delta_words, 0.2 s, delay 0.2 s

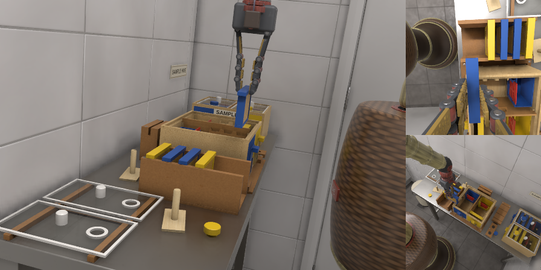R 113 91 919, 1 100 4, -97 0 26, 19. Base. Camera 349, 3 24 97, 99 -11 0

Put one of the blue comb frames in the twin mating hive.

R right 3 down 22 away 77 tipaway 3 tipright 1 close 7 B500500500
